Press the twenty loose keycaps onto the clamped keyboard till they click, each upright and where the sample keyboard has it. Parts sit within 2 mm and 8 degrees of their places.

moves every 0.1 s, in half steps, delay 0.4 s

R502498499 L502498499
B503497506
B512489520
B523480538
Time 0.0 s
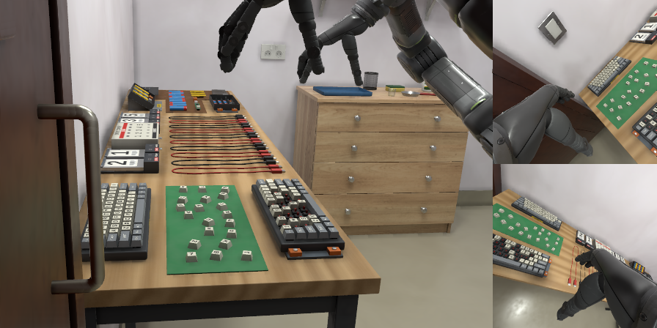C516 R545532527500600500400500509096t515488623i521606624m504606625r487607622l472604602e610523580 L509515423500600500600500492096t515512623i521394624m504394625r487393622l472396602e574509368

B532472552
B537468559
B536469557
B531474549
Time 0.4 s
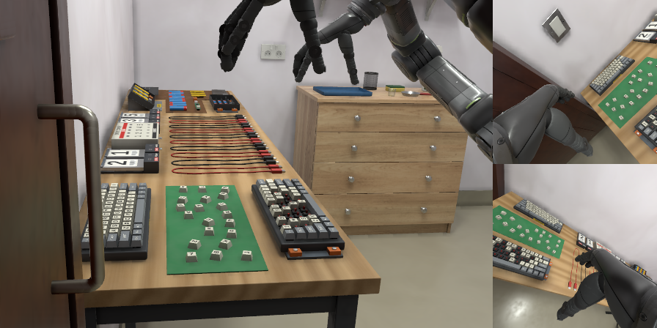C516 R540531525500600500400500505096t515488623i521606624m504606625r487607622l472604602e605523581 L509514420500600500600500496096t515512623i521394624m504394625r487393622l472396602e574509368

B521483534
B509493516
R512492493
hold
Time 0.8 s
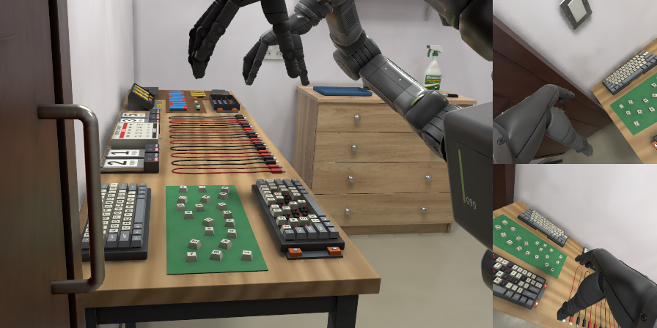C516 R513533520501600500401501488096t515488623i521606624m504606625r487607622l472604602e571523584 L499515411501600500599499513096t515512623i521394624m504394625r487393622l472396602e575509369

hold
hold
hold
hold
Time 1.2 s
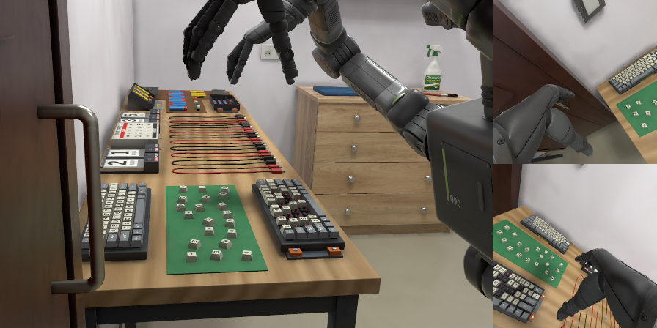C516 R509531516500600500401500483096t515488623i521606624m504606625r487607622l472604602e558522584 L500514406500600500599500517096t515512623i521394624m504394625r487393622l472396602e576509369

hold
hold
hold
hold
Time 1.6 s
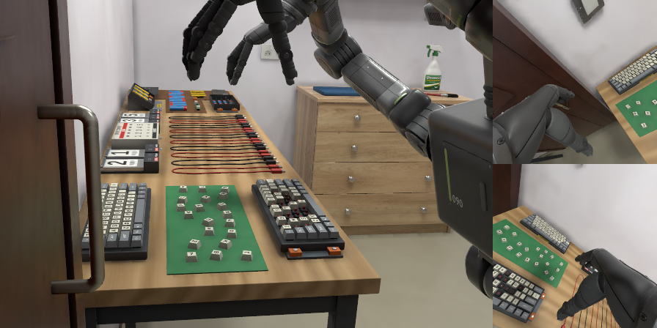C516 R508532516501600500401501483096t515488623i521606624m504606625r487607622l472604602e558523584 L499515407500600500599500517096t515512623i521394624m504394625r487393622l472396602e576509369

hold
Ri499500500m500495500r500499500
Ri497500500m500471496r500482501l500495503
Ri495500500m501447477r501452490l503467506
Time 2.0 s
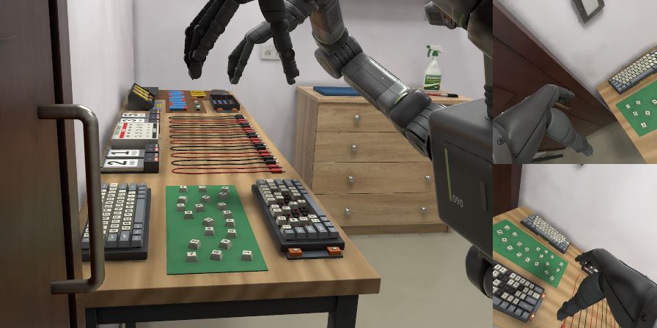C516 R508532516500600500401500483096t515488623i521606624m504606625r487607622l472604602e558523584 L499515407500600500599500517096t515512623i521394624m504394625r487393622l472396602e576509369

Rm502449460r502439461l507440489
Ri497500500m502471457r502459450l507445459
Rm501491473r501485464l502474455
Rm500499490r501498482l501496474
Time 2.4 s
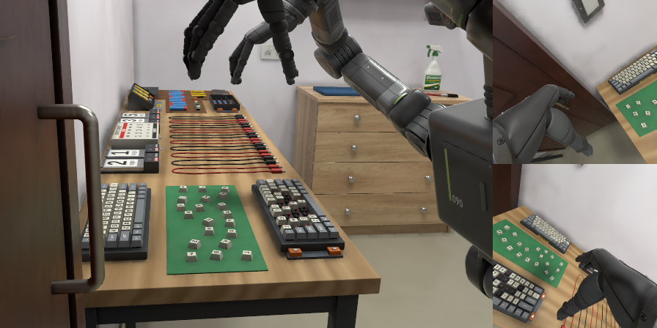C516 R508532516500600500401500483092t515488623i519606624m504585623r488593623l472600605e558523584 L499515407500600500599500517096t515512623i521394624m504394625r487393622l472396602e576509369

Rm500500497l500501491
R502498499500498500500t500502501i500494502r500500495l501500496 L505498497
R488512499500486500500t500507501i500488501 L518498488
R470530498500468500500t500512501i500486501 L538498473
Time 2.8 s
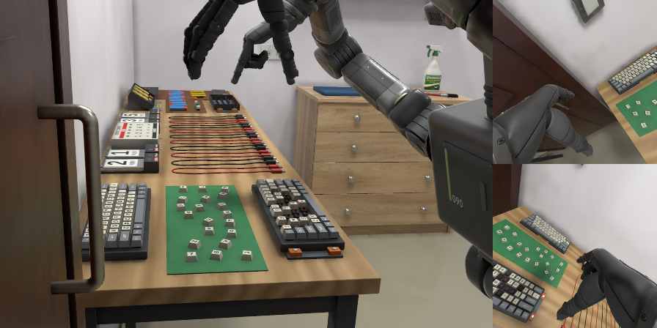C516 R508532516500600500401500483072t515488623i515605624m506544576r490540572l478539566e558523584 L499515407500600500599500517096t515512623i521394624m504394625r487393622l472396602e576509369

R446556497500446500500t500513501i500489500 L561496453
R427574496500428500500i500490500 L581496436
R419588498498418501500i500489500 L595496427
R418590499498416501500t500504499i500489500e468552492 L595498427e572526436
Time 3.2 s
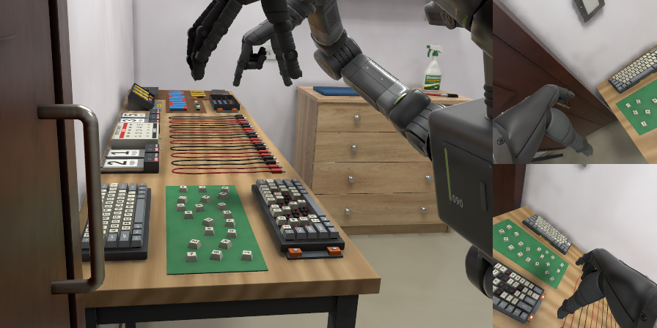C516 R506534516500600500403500477063t515491624i515595626m506544575r490540566l479539560e558524584 L501515405500600500599500517096t515512623i521394624m504394625r487393622l472396602e576509368

R419592498499418503500t500509500i500489500e458544477 L588498432
R421594497499420503500t500510500i500488500e445542461 L579498440
R424598498499424503500t500509500i500494500e439542449 L560500454
R427598499499428503500t500508500i500494500 L539498468
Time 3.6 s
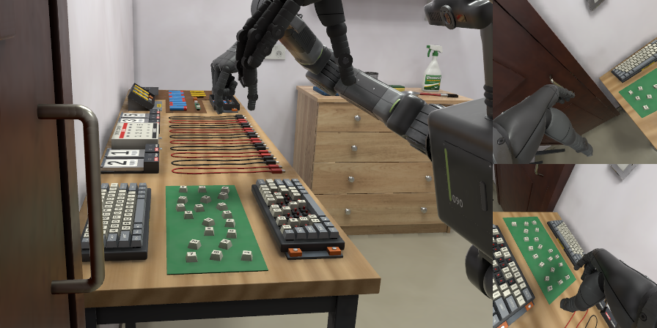C516 R492549516501600500425501434044t515503625i515581626m506544575r490540566l479539560e554534586 L517515393500600500599500517096t515512623i521394624m504394625r487393622l472396602e587513357

R438596499499438503500t500509500i500496500 L523496483
R453590500499450503500t500511499
R470568500501466502500t500505499i500494499
R487546500501482502500t501516496i502482494m500500498r500501498l500500498
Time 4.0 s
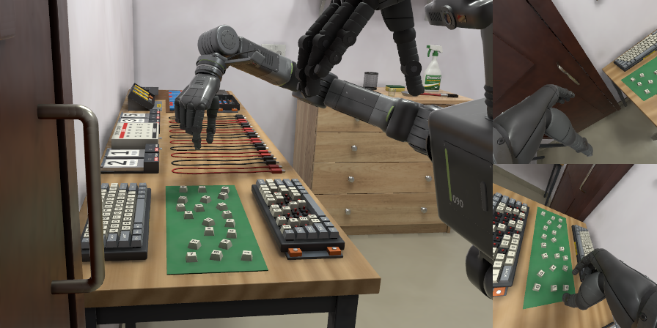C516 R476568515501600500469500405027t515515625i515569626m506544574r490540566l479539560e544543579 L531515382500600500599500517096t515512623i521394624m504394625r487393622l472396602e599518348

R498524501t500503500i500501500m500499500r500501500l500500499
R501508502t500506499i500497499m500500499
Rt499496502i498510503m500500501r500500501l500500501
Ri499506501
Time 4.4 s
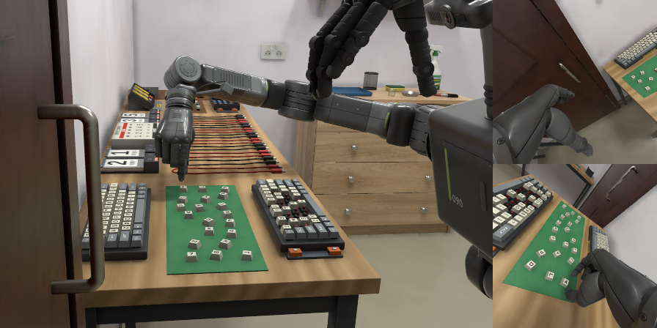C516 R467585515501600500500500400013t515525624i516562625m506544574r490540566l479539560e534551567 L532515381500600500599500517096t515512623i521394624m504394625r487393622l472396602e601519346

hold
hold
hold
R504494500 L505496502
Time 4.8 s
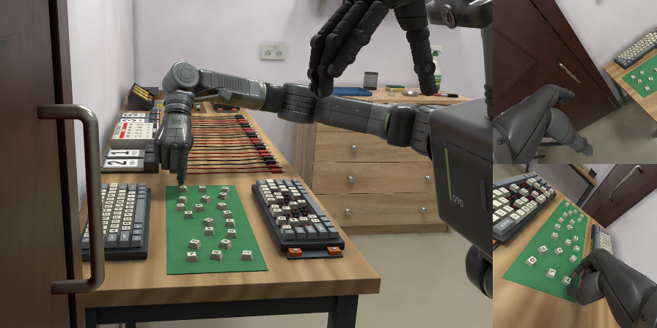C516 R467587515500600500501500400008t515530624i515562625m506544574r490541566l478539559e534552566 L533515381500600500599500517096t515512623i521394624m504394625r487393622l472396602e601519347

hold
hold
hold
hold
R503500501
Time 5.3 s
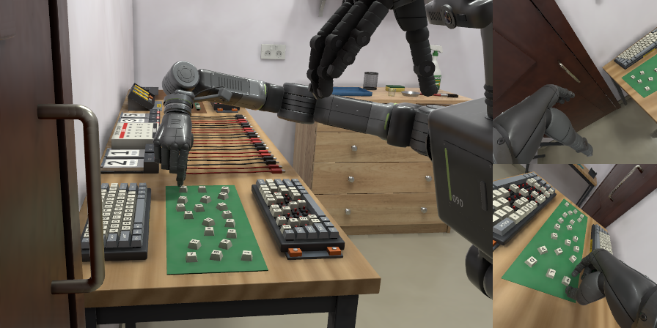C516 R467587515500600500501500400012t515528625i515565625m506544575r490541566l478539560e534552567 L533514381500600500599500517096t515512623i521394624m504394625r487393622l472396602e601519347

R505502497
R506506494500502500500
R504508495
R502508499
R503508501
R503506501
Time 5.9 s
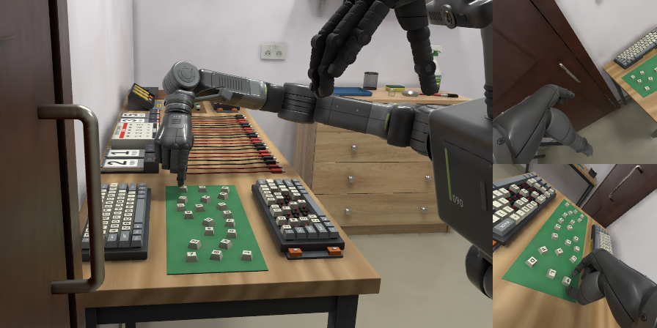C516 R467587515500600500501500400012t515528625i515565625m506544575r490541566l478539560e534552567 L533514381500600500599500517096t515512623i521394624m504394625r487393622l472396602e601519347

R503504501
R503502501
R503504501
R502504499
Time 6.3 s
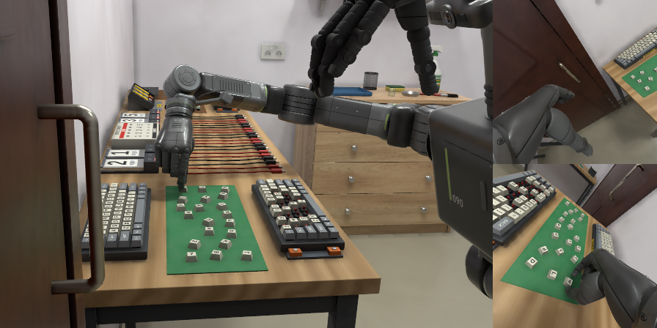C516 R468589514500600500500500400012t515528625i515565625m506544575r490541566l478539560e534553567 L533514381500600500599500517096t515512623i521394624m504394625r487393622l472396602e601519347

R502502499
R502502499
R503504501t500501499
R503498501
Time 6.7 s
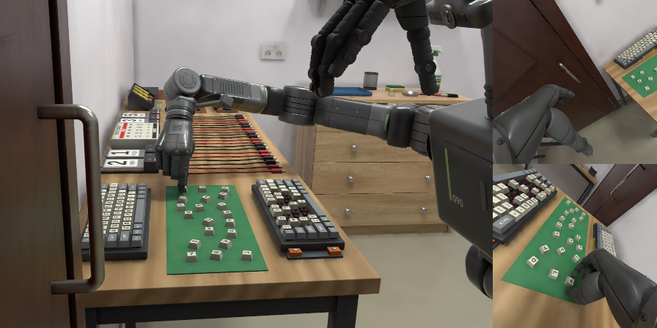C516 R468590514500600500500500400012t515528625i515565625m506544575r490541566l478539560e534554568 L533514381500600500599500517096t515512623i521394624m504394625r487393622l472396602e601519347

hold
hold
hold
hold
hold
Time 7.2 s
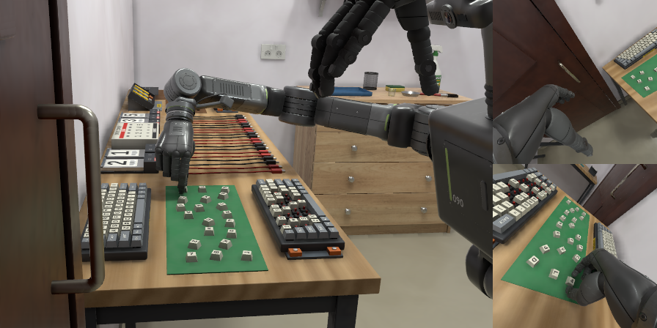C516 R468591514500600500500500400011t515528624i515565625m506544575r490541566l478539560e534554568 L533515381500600500599500517096t515512623i521394624m504394625r487393622l472396602e601519347

R500498500t500501500i500499500
R498500501t500503500i500496500
hold
Rt500503500i500496500
Rt500503500i501495500
R503498501i501495500
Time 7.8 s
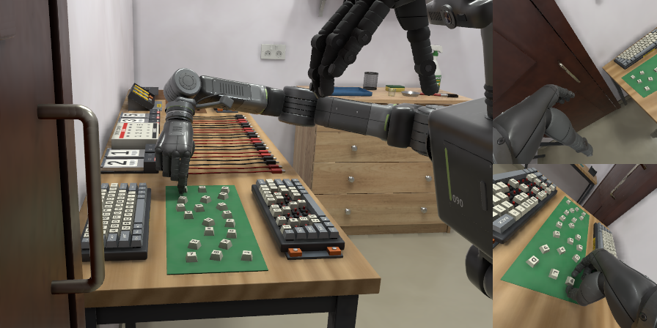C516 R468591514500600500500500400010t515529624i515564625m506544574r490541566l478539560e534554568 L533514381500600500599500517096t515512623i521394624m504394625r487393622l472396602e601519347

R503488501t500503501i501494500
R504478500t500503501i501493500
R516474487498502501500t500503499i500496498m500500499
R531482472498508501500t501505498i501495498m500500497r500500498l501500498
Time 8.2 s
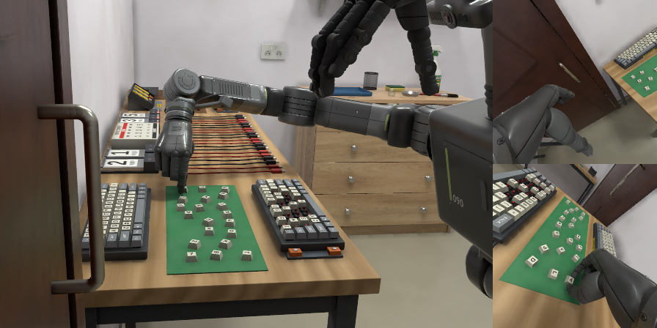C516 R467590514500600500500500400004t515533624i516561626m506544574r490541566l478539560e534554567 L533514381500600500599500517096t515512623i521394624m504394625r487393622l472396602e601519347

R553490451500524500500t501508498i501495498r500500497
R571496434500542500500t501509498i501492499m500500497r500500497l501500497
R578496429500558500500i501492498m500500497r500500497e537486548
R573496433500568500500e531478536
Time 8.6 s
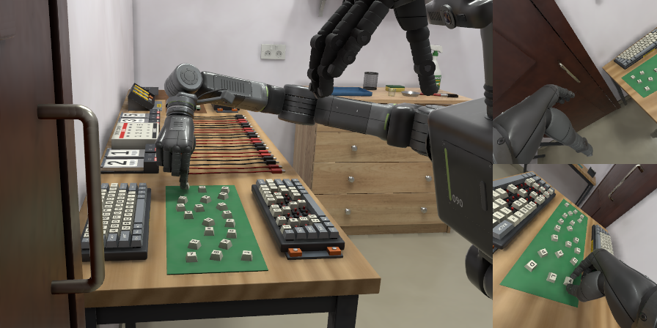C516 R469587512500600500499500400003t515533625i516558626m506544574r490541566l478539560e534553568 L533514381500600500599500517096t515512623i521394624m504394625r487393622l472396602e601519347

R568496436497572499500t500507498i501491497m500500497r500501498l500501498e519474519
R566494437497574499500e510466506
R564488441497572499500e495462487
R565482440499574498500e477468465
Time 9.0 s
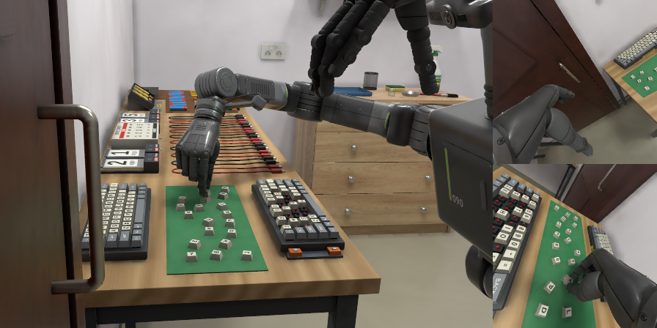C516 R482587500499600501469500405002t515534625i516558626m506544570r490540562l479539556e540552577 L533514381500600500599500517096t515512623i521394624m504394625r487393622l472396602e601519347

R571474433499580498500
R574464426499582498500
R579472423500574500500
R578486426500558500500
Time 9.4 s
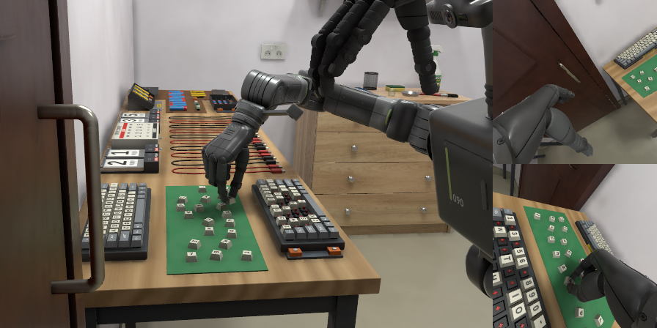C516 R495585488499600500427500431002t515534625i516558626m506544567r490541560l479540555e543546578 L533514381500600500599500517096t515512623i521394624m504394625r487393622l472396602e601518347

R564500441500536500500
R541502462e485476442
R521502484499506498500e494490472
Re498498492
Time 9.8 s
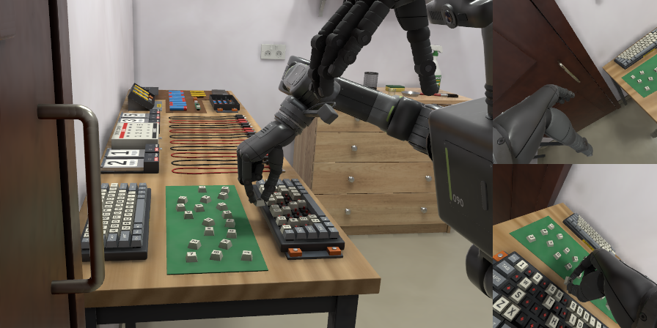C516 R510580474500600500403500476002t515534625i516558626m506544567r490541560l479540555e534537563 L533515381500600500599500517096t515512623i521394624m504394625r487393622l472396602e601519347

hold
hold
hold
hold
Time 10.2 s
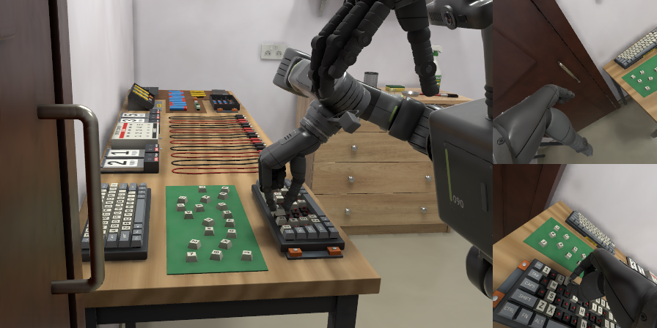C516 R517581467500600500401500488002t515534625i516558626m506544567r490541560l479540555e530532549 L533515381500600500599500517096t515512623i521394624m504394625r487393622l472396602e601519347

hold
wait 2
R500504504t501504499i501496499
R499508507t501500500i500499500
Rt500499500i500501500
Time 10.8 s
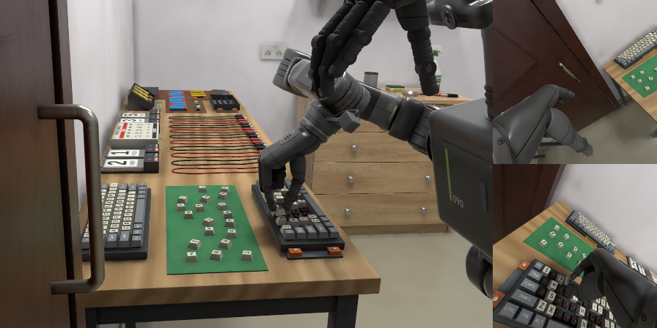C516 R517581467500600500401500488002t515534625i516558626m506544567r490541560l479540555e530532549 L533515381500600500599500517096t515512623i521394624m504394625r487393622l472396602e601519347

Rt500498500i500501500
Rt500498500i500502500
R504496503t500498500i500503500
R509490504500500496500t500495500i499508499m500500502r500500502l500500502
R516484505502500490500t500497500i499506499m500499504
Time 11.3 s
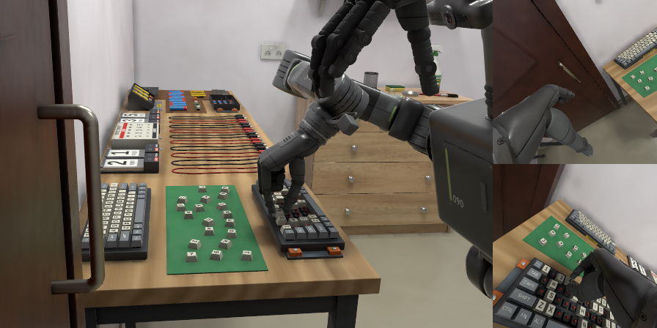C516 R517582467500600500401500488004t515533625i516559627m506544567r490541560l479540555e530533549 L533515381500600500599500517096t515512623i521394624m504394625r487393622l472396602e601519347

R519488506501500486500r500500502l500500503
R520494503501500486500m500499503r500500502
R514506504m500500502r500500502
R506514503i500499500m500500502r500500502l500500501
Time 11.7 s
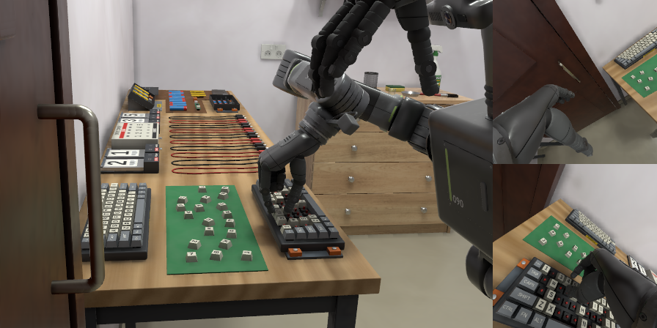C516 R518581468502600500401502488011t515528625i515564626m506544569r490541562l479540556e530532550 L533515381500600500599500517096t515512623i521394624m504394625r487393622l472396602e601519347

R502524504m500501502
R504532503r500499501
R504530503i500501500r500499501l501499501
R506526503
